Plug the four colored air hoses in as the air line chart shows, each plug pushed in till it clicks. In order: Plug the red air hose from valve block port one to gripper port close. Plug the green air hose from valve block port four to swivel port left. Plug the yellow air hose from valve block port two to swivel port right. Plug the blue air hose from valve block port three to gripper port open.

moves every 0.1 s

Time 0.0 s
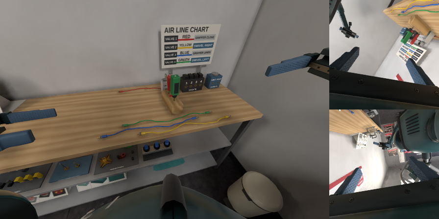C540 R551519292403523490511504401110e624563252 L435540291587517546451532581110e383589220

hold
R500498500 L500498500
R500492500e500492500 L500492500e500492500
R500484500e500483500 L500484500e500483500
R500477500e500478501 L500477500e499478501
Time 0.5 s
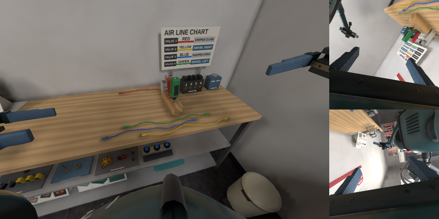C540 R551519292403523490511504401110e624564252 L435539291587518546451532581110e383590220

R500474500e500476502 L500475500e497476503
R500476500e500477502 L500476500e498477502
R500480500e500479500 L500479500e500479500
R500480500e500480499 L500480500e501480500
R500479500e500479500 L500479500e500479500
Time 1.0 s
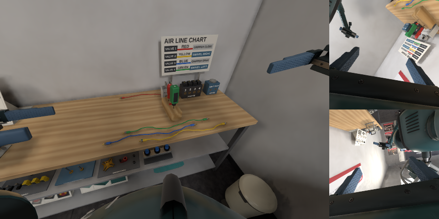C540 R551518292403523490511504401110e624563253 L435538291587518546451532581110e382589221

R500480500e500479500 L500480500e500480499
R500481500e500481499 L500482500e501481499
R500485500e499484498 L500486500e504484497
R500493500e499491497 L500493500e505490497
hold
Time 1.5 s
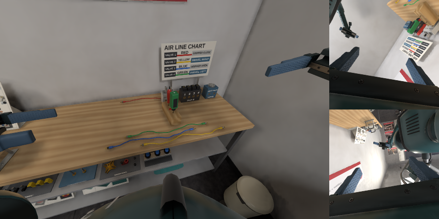C540 R551520292403523490511504401110e624563252 L435540291587517546451532581110e383589220

hold
L500499500
hold
hold
B504501494
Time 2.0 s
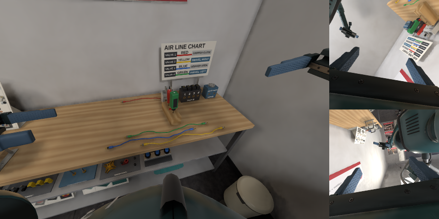C540 R551519292403523490511504401110e624563252 L435540291587517546451532581110e383589220

B511504480
R500500502 B520508464
B528511451
B535513440
B538513434
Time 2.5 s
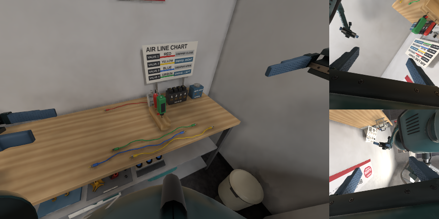C540 R551519292403523490511504401110e624563253 L435540291587517546451532581110e384589215

B539513432
B538513433
B535512439
B529510448
B521508462
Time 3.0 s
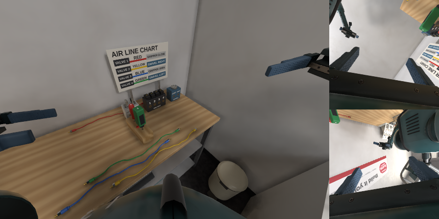C540 R551519292403523490511504401110e624563252 L435540291587518546451532581110e384589217

B513505477
hold
hold
hold
hold
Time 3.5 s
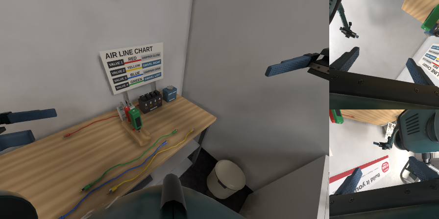C540 R551519292403523490511504401110e624563252 L435540291587517546451532581110e383589220

hold
hold
hold
R494502502502500500492 L498504504500502499460
R485505506505500501500 L495508511501504497460
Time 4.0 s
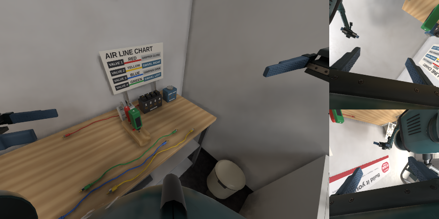C540 R549520293403523491511506401103e624563253 L434541293588516544453532582101e383589220

R473508510509499502500 L490515520501506495460
R464512513512499502500 L487521527501508494460
R459515514514499500500 L484524532502510495460
R459516514515499498500 L482526534503510497460
R460517512515500497500 L480527535503509499466
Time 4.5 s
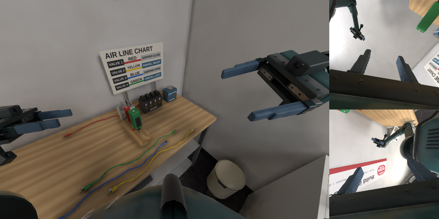C540 R529527300403525494514530405102e617569264 L427553308596507529471532590056e382591229

R461519510515500496500 L479528535504508502500
R464520509515500494500 L478528534504507504500
R466520508515500492500 L477528534503507506500
R469521506514500490500 L476528533503506509500
R472521505513500489500 L476528531504505511500
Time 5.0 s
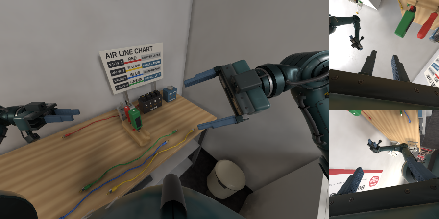C540 R510538305408539502521551417102e609569276 L414569327598516515481523595036e376584247

R474521505513500488500 L475527530503504513500
R476522505513500487500 L475527528503503515500
R480521504512499486500 L475526526503503516500
R483520503511499486500 L476525524502502516500
R485519502510499486500 L476524521501502517500
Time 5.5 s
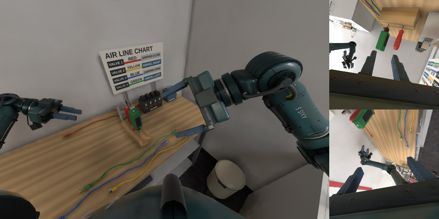C540 R498550307421560512536561430102e601564288 L401583341590541510483513598036e375574264

R486519502510498486500 L476523519501502518500e499480521
R488518502509498486500 L477522517501501518500
R490518502509498486500 L477521516501501518500
R491518503509497486500 L477520514501501518500
R492517503508497486500 L477519513500500519500
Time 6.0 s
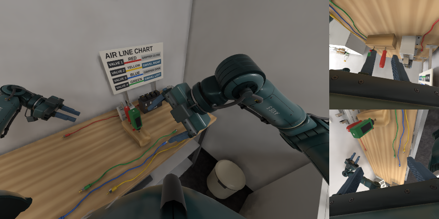C540 R492560308438576520556560443102e591558297 L388595350572569508483506598036e376566275

R493516502507497486500 L478519511500500519500
R494515502507497486500 L478518510500501519500
R495515503507497487500 L478517509499501519500
R496515503507497487500 L478515508499501519500
R496514503507496487500 L478515507499500518500
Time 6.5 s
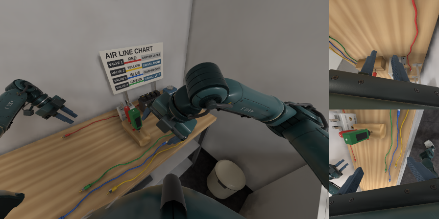C540 R489568310459587528573550454102e581552304 L376604355544590506484501599036e377562281

R497513503506496487500 L479514506499500518500
R498514503506496487500 L479514505498500519500
R498514503506496487500 L479513504498501519500
R498513503506496487500 L479512503498501519500
R498512503506496488500 L479512502498500519500
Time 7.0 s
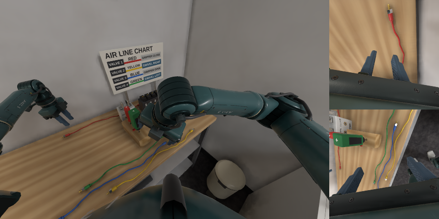C540 R488576312478591535587534465102e571547308 L364611357510599502485499599036e379560283

R499512504506495488500 L479511502498500519500
R499512504505495487500e483486504 L479510502498500519500
R500512504505495487500e486480504 L480510501497500518500
R500512503505495488500e485481504 L480510500497500518500
R500512504505495488500e484483502 L480508499497500519500
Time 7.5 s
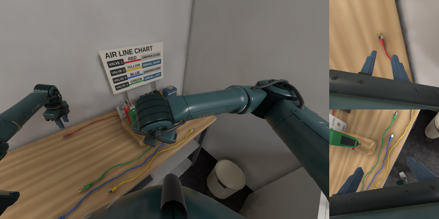C540 R488582314496590543596515476102e563539310 L353617357475597498486499599036e380561285

R500511505505495488500e482481501 L480507499497500519500
R501511504504495489500e483486500 L481508498496500518500
R501509504504496490500 L483507498496500517500
R501507503503497492500 L487505499498500513500
R500504502502498495500e492492500 L492502500499500508500
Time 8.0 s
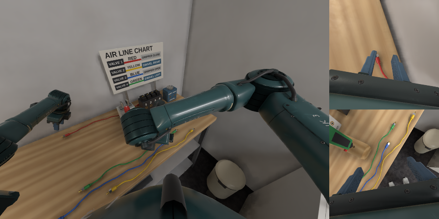C540 R488587316510586550599499483102e554532310 L344620357448585493486500599036e382563287

R500502500e494492499 L496501499499500504500
R500501500500499499500
hold
hold
L504507499
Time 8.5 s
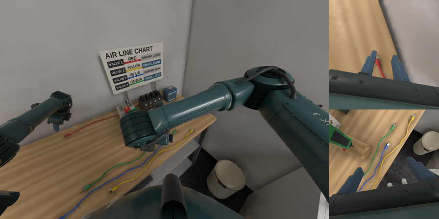C540 R488588316510586550599497485102e553531310 L343621357446584493487500599036e383563287

L509516497
L512524496
L511527496
L507522498
L502514499
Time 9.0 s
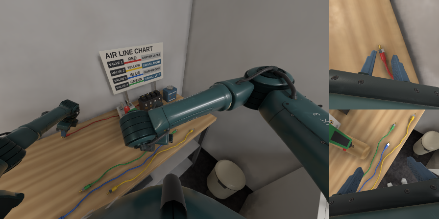C540 R488588316510586550599497485102e553531310 L348632355446584493487500599036e384568286

L500507500
hold
hold
hold
L496506498
L493512497500501500500
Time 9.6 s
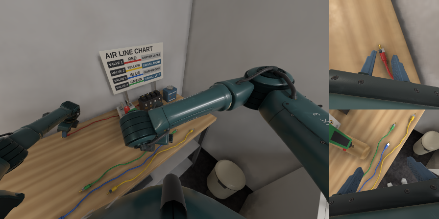C540 R488588316510586550599497485102e553531310 L347634355446584493487500599036e385569287

L495510498
hold
hold
hold
L500502500500501500500
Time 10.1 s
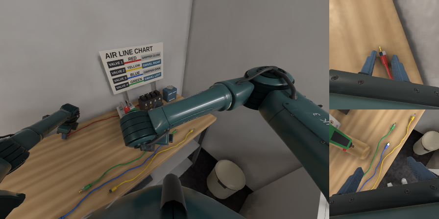C540 R488588316510586550599497485102e553531310 L346637354446584493488500599036e386569286

L500504499500502500464
hold
hold
hold
hold
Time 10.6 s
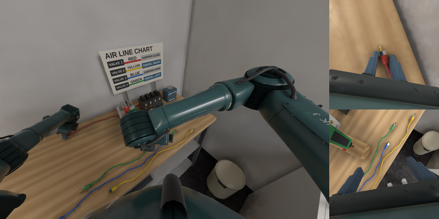C540 R488588316510586550599497485102e553531310 L346638354446584494489500599022e385570286

hold
hold
hold
L499501501
L499497501
L500490500500501500500
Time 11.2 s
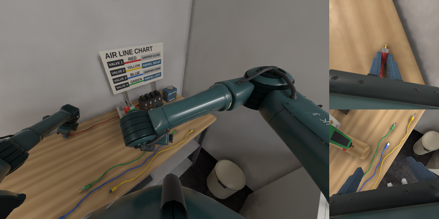C540 R488588316510586550599497485102e553531310 L346637354446584494489500599014e385570286

L503479499500503500500
L508472499500504499500
L518469498500505499500e486492486
L527469497501507499500
L533470495500509499500
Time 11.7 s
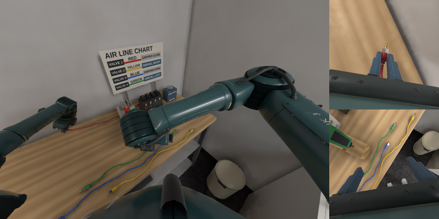C540 R488588316510586550599497485102e553531310 L354623353447585500498499600014e378565279

L537471494500509499500
L540474494500509499500
L540476494500510499500
L541477494500510499500
L542478493500510498500
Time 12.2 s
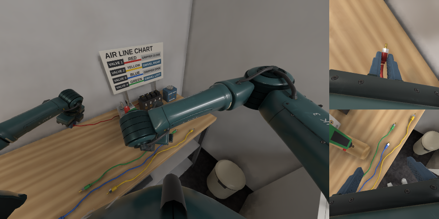C540 R488588316510586550599497485102e553531310 L375608350449585510517499599014e373561275

L542480493500510498500
L538484494500510499500
L529489496500507499500
L518494497500504499500
L509497499
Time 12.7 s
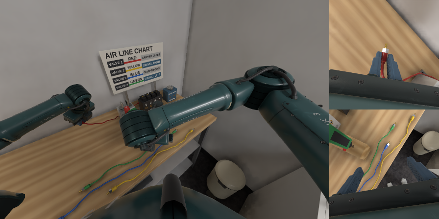C540 R488588316510586550599497485102e553531310 L392601346453586518531498595014e374560276

L503499500500501500500
L500500500
hold
hold
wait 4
B498503506
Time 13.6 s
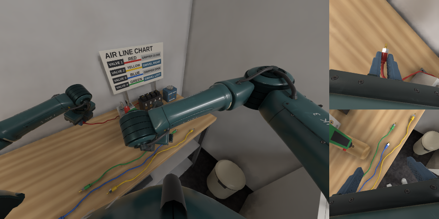C540 R488588316510586550599497485102e553531310 L393600346453586518532498595014e374560276

B494508518
B490514532
B487519544
B483524554
B480528563
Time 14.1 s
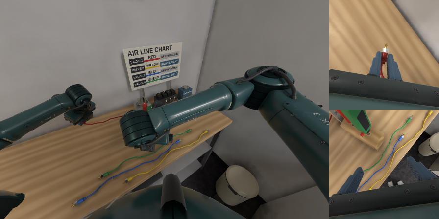C540 R488588316510586550599497485102e553531309 L393600346453586518532498595014e374560276

B478531569
B477532573
B477532574
B477531572
B478530569
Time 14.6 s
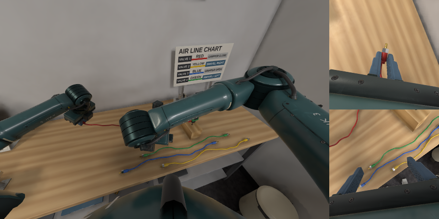C540 R488588316510586550599497485102e553531310 L393601346453586518532498595014e374560276

B480527563
B484523553
B487518542
B491513530
B495507517
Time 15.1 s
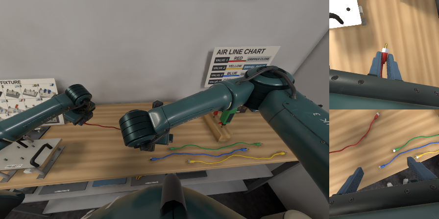C540 R488588316511586550599497485102e554531310 L393601346453586518532497595014e374560276

hold
hold
hold
hold
hold
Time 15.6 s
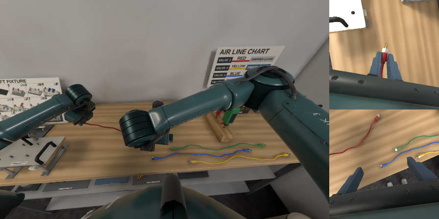C540 R488588316510586550599497485102e553531310 L393600346453586518532498595014e374560276

hold
hold
hold
hold
R507500502
R516500505501499500500
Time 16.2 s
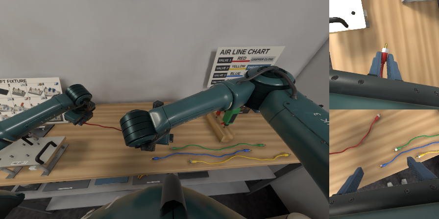C540 R489588317510586550599497485102e555531310 L393601346453586518532498595014e374560276

R529500510502497500500
R540501513502496500500
R546502515502496501500
R549503515502496501500
R549505514502496500500
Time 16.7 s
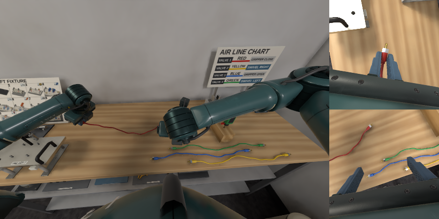C540 R510588323506584554600499491102e580529305 L393601346453586518532498595014e374560276

R549507513503496500500
R549509513503496500500
R549511513503496500500
R548512512503496500500
R547514511502496501500
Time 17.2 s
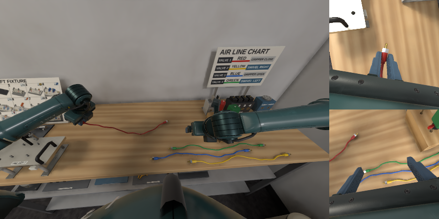C540 R537594330501581559600499500102e609533286 L393600346453586518532498595014e374560276

R547515511502496501500
R547517511503496500500
R546519509503495500500
R546520508503495500500
R546521508503496501500
